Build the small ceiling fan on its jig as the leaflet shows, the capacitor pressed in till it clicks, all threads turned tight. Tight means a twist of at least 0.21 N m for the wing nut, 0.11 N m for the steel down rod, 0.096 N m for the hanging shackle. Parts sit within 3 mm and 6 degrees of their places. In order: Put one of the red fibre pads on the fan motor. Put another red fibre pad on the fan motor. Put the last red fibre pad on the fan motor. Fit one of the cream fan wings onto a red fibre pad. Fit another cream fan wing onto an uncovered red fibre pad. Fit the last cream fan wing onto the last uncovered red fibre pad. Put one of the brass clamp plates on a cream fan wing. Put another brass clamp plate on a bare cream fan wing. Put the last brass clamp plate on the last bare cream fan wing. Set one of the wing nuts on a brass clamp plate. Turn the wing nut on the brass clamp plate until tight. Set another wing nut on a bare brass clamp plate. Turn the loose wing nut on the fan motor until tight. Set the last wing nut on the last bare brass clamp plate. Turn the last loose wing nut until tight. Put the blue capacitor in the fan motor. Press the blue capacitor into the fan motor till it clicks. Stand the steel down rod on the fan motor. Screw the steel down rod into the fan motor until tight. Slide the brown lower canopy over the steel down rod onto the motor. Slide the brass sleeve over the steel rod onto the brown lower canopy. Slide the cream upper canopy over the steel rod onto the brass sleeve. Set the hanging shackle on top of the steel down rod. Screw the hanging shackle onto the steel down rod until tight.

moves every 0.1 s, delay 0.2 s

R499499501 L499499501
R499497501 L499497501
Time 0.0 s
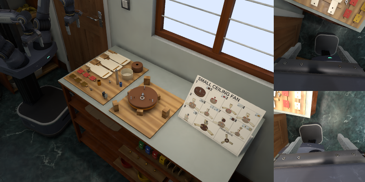C544 R334725579500600500457500410110e256665586 L378736664500600500457500410110e327665722

R499491501e500491500 L499490500e500491500
R499482500e500482500 L499482500e500482500
R499475500e500477500 L499475500e500477500
R499472500e501478500 L499473501e500478500
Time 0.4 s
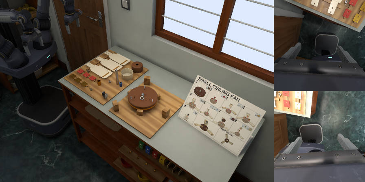C544 R334721579500600500457500410110e256662587 L378732664500600500457500410110e327662722

R499475501e501479500 L499475501e500479500
R499478501e500479500 L499478500e500479500
R499479501e500479500 L499479500e500479500
R499479500e500479499 L499480501e501479500
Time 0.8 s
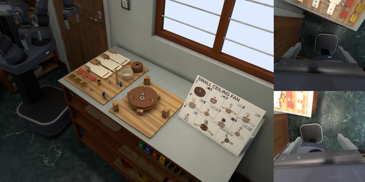C544 R334710579500600500457500410110e256653587 L378722664500600500457500410110e327653722

R499485500e500479499 L499485501e501479499
Re500487500
hold
hold
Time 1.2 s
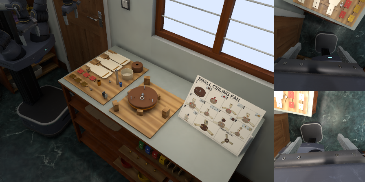C544 R334704579500600500457500410110e256645586 L378716664500600500457500410110e327644722

hold
hold
hold
B502495500
B505488500
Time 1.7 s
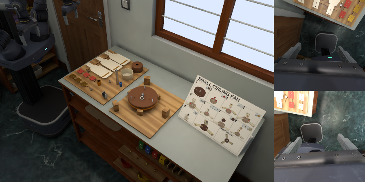C544 R334704579500600500457500410110e256645587 L378716664500600500457500410110e327645722

B509479501
B513471501
B517463501
B520456500
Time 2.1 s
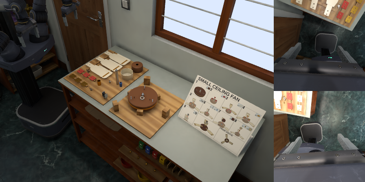C544 R334704571500600500457500410110e256645578 L378716656500600500457500410110e327645714

B522450501
B524446501
B527441501
B528437501
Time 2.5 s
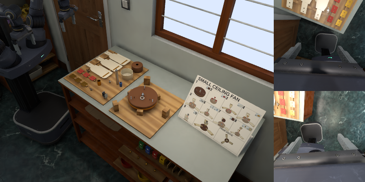C544 R333704545500600500457500410110e255645556 L378716631500600500457500410110e326645692

B529435502
B530433502
B529435501
B529436501
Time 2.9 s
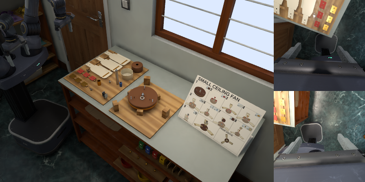C544 R333704519500600500457500410110e255645526 L377716604500600500458500409110e325645662

B528437501
B527439501
B525443501
B523450501
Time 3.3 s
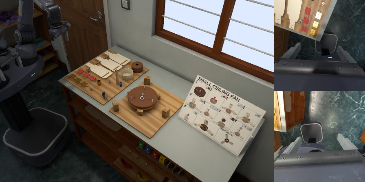C544 R333704490500600500458500409110e255645497 L376716576500600500458500409110e324645633

B520456501
B517462501
B513470501
B510478500
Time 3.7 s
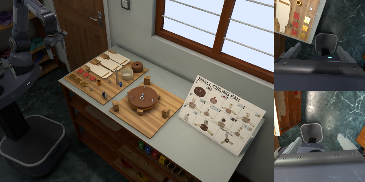C544 R333704469500600500458500409110e254645476 L376716555500600500458500409110e324645613

B506485500
hold
hold
hold
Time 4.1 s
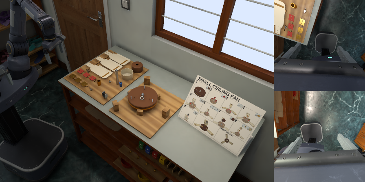C544 R332704462500600500458500409110e254645469 L376716548500600500458500409110e323645605

hold
hold
hold
hold
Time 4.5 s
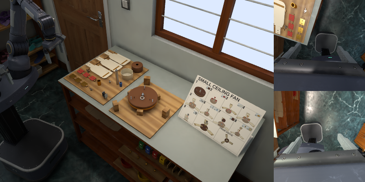C544 R333704462500600500458500409110e254645469 L376716548500600500458500409110e324645605

hold
B502499500
B509498500
B518495501
B528493501
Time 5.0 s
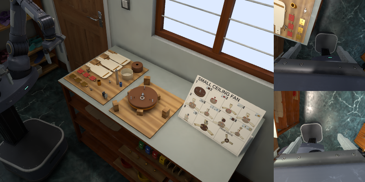C544 R334704461500600500458500409110e255645468 L377716547500600500458500409110e325645605

B538490501
B546488501
B553486502
B558485502
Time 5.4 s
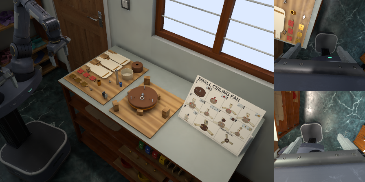C544 R348704450500600500458500409110e268645458 L391716537500600500459500409110e336645595

B563484502
B566483502
B569482502
B570482502
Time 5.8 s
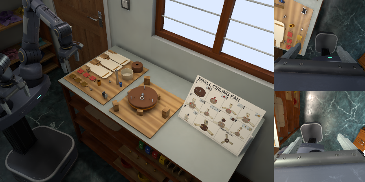C544 R367704436500600500459500409110e289645442 L409716522500600500459500409110e357645579

B569482502
B565483502
B560484502
B556485502
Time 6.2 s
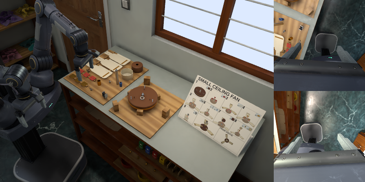C544 R391705417500600500459500409110e312645423 L433717504500600500460500409110e379645561

B549487502
B540490502
B532492501
B523494500
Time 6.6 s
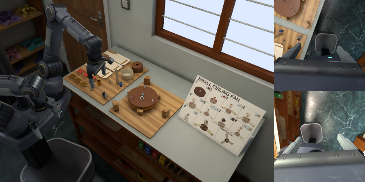C544 R408704404500600500460500408110e329645410 L450716491500600500460500408110e396645548

B513496500
hold
hold
hold
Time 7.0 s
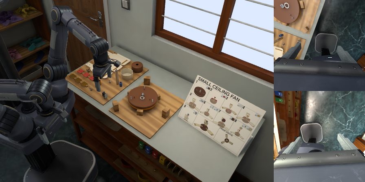C544 R413704400500600500460500408110e334645406 L455716487500600500460500408110e401645544

hold
hold
hold
hold
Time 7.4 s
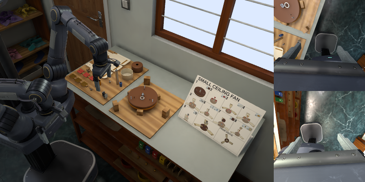C544 R413704401500600500460500408110e335645406 L454716487500600500460500408110e401645543

L501502507500500500460
L505505515500501500460
L511510527500501500460
L514514536500502500500
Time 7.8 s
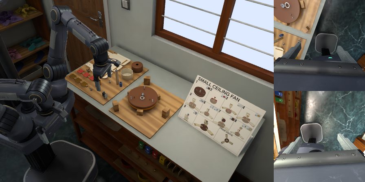C544 R413704401500600500460500408110e335645406 L456718491500600500459500409110e400645544

L518518546500502500460
L520520553500503500465
L518522556500503500500
L515523557500504499500
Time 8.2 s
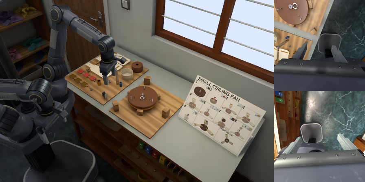C544 R413704401500600500460500408110e335645406 L463725508499600500457499410060e399645548

L511525558500504499500
L506525557500504500500
L500526557501504500500
L493528557501505499500
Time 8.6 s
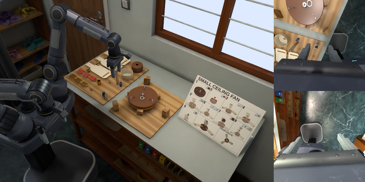C544 R413704401500600500460500408110e335645406 L468735532499600499452499412054e399646551

L485528555500505499500
L478528553500505500500
L472527549500504500500
L465528546501504500500
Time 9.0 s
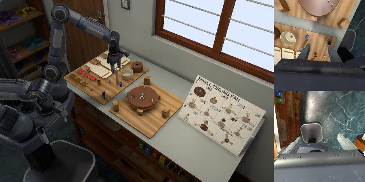C544 R413704401500600500460500408110e335645406 L463747556500600499446499416054e398646553

L459527542501505500500
L456525538500505500500
L451524535500504500500
L448523531500504500500
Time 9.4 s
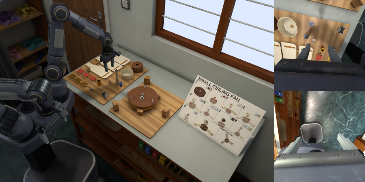C544 R413704401500600500460500408110e335645406 L448759574500600499441499420054e395646555

L447524527501504499500
L448525525501504500500
L454528521500503500500
L464531517500502500500
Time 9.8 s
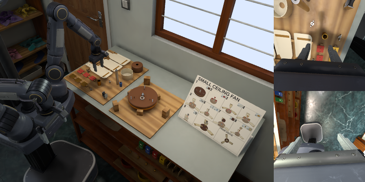C544 R413704401500600500460500408110e335645406 L426769586500600500437500423054e394646556

L476532511
L487530506
L495523502500501500500
L498515500
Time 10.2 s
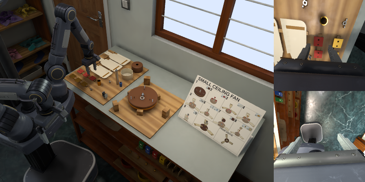C544 R413704401500600500460500408110e335645406 L416783591500600500435500424054e404652562

L499507499
hold
hold
L500499500
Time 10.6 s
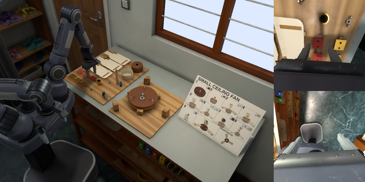C544 R413704401500600500460500408110e335645406 L415787591500600500435500424054e407655565

L500500500
L500505502
L499510504500501500500
L499516505
L499519504
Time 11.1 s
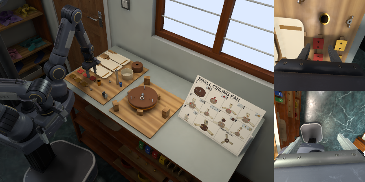C544 R413704401500600500460500408110e335645406 L415790592500600500434500425054e408657567

L499517502501500500500
L499511500501500500460
L499506499500500500460
L499502500500500500460
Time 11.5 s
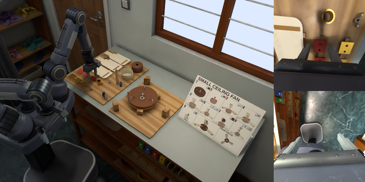C544 R413704401500600500460500408110e335645406 L415796593500600500434500425054e411662573

L499500500
L499499500500500500460
hold
hold
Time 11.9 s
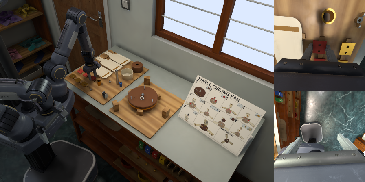C544 R413704401500600500460500408110e335645406 L415797593500600500434500425039e412662573

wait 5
L498499499
hold
hold
hold
L499492500
L500484499
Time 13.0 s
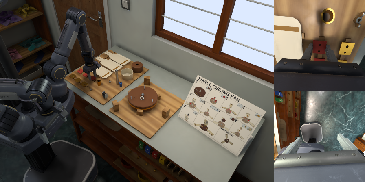C544 R413704401500600500460500408110e335645406 L415797593500600500434500425039e412662573

L506476493500499500500
L513472484500497500500
L524476473500490500500
L534482464500482500500
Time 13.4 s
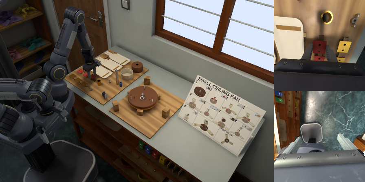C544 R413704401500600500460500408110e335645406 L418788590500600500436500424039e409656565

L540488460500474500500
L543491459500469500500
L542493464500467499500e520499467
L542493467500466499500
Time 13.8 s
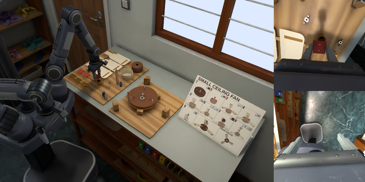C544 R413704401500600500460500408110e335645406 L431782576499600500459500409039e412652552

L542493471500467499500
L541493474499467500500
L541493477499466499500
L541494481500467499500
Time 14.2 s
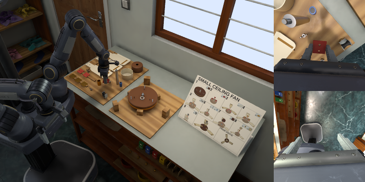C544 R413704401500600500460500408110e335645406 L451779562499600500512500401039e421653537

L542494483500467499500
L544494485500466500500
L546493487500466500500
L548493489500467499500
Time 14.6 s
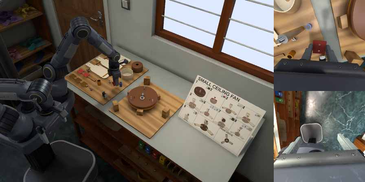C544 R413704401500600500460500408110e334645406 L469777554500600500557500418039e429658524

L551493492500467499500e524528475
L553493494500468499500e526532480
L551494496500472499500e525532488
L546494498500477499500e522529496
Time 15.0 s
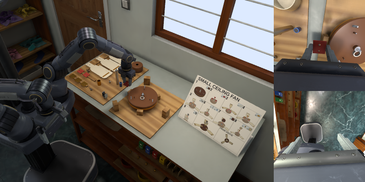C544 R413704401500600500460500408110e334645406 L491774550500600500589500454039e440670513

L539495500500482499500e519526501
L531497500500488499500e515522503
L521501500500493499500e512517503
L512503500e508512503
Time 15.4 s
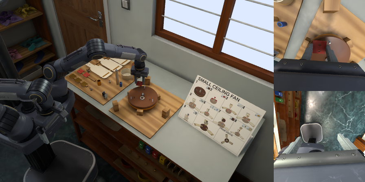C544 R413704401500600500460500408110e334645406 L508773550500600500598500479039e447680513

L505503501e504506502
Le502503501
L499499500
R499500500
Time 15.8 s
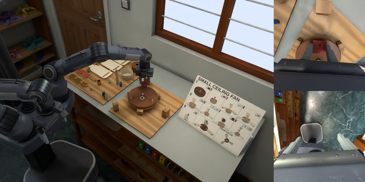C544 R413704401500600500460500408110e334645406 L512774550500600500598500481039e449683514

hold
L499500498
L499502496499500500500
L499503495
L499503495
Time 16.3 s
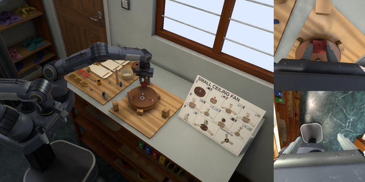C544 R413704401500600500460500408110e334645406 L512775549500600500598499481039e449683513

L499503495
L499504497
L499504500
L499505501
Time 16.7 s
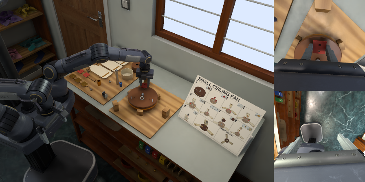C544 R413704401500600500460500408110e334645406 L512776547500600499598499481039e450684513

L499505500
L499505500
L499505500
L499505500
